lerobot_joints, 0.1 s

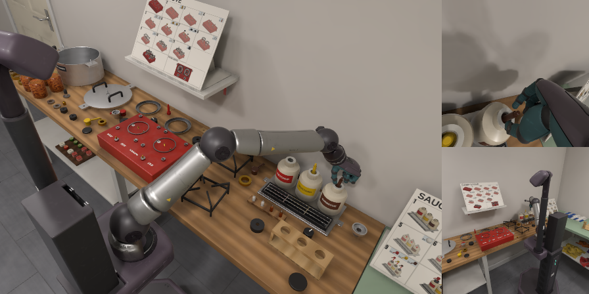R joints 27 50 -11 47 0 45 14, 681 -401 159, 2 -3 -100, 70 -71 4, 14, tips 14 26 124, 15 67 125, 6 44 70, -10 41 60, -22 39 55. Torso joints 616. Base. Camera -200 -519 942, 60 46 -65, 64 -77 5
{"j1.pos": 27.2, "j2.pos": 50.4, "j3.pos": -11.2, "j4.pos": 46.9, "j5.pos": -0.2, "j6.pos": 44.9, "j7.pos": 14.0, "grip.pos": 15, "thumb_x.pos": 14.4, "thumb_y.pos": 26.3, "thumb_z.pos": 124.5, "index_x.pos": 15.3, "index_y.pos": 67.5, "index_z.pos": 125.4, "middle_x.pos": 6.5, "middle_y.pos": 43.8, "middle_z.pos": 70.2, "ring_x.pos": -10.1, "ring_y.pos": 41.1, "ring_z.pos": 60.5, "little_x.pos": -21.8, "little_y.pos": 39.3, "little_z.pos": 55.5, "t1.pos": 615.8, "forward.pos": 0.0, "left.pos": 0.0, "turn_left.pos": 0.0}

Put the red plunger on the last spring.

{"j1.pos": 27.5, "j2.pos": 49.8, "j3.pos": -11.0, "j4.pos": 45.0, "j5.pos": -0.1, "j6.pos": 47.4, "j7.pos": 13.4, "grip.pos": 14, "thumb_x.pos": 14.7, "thumb_y.pos": 26.9, "thumb_z.pos": 124.6, "index_x.pos": 15.4, "index_y.pos": 66.2, "index_z.pos": 125.2, "middle_x.pos": 6.4, "middle_y.pos": 43.8, "middle_z.pos": 72.2, "ring_x.pos": -10.1, "ring_y.pos": 40.1, "ring_z.pos": 66.1, "little_x.pos": -20.7, "little_y.pos": 38.8, "little_z.pos": 59.2, "t1.pos": 615.9, "forward.pos": 0.0, "left.pos": 0.0, "turn_left.pos": 0.0}
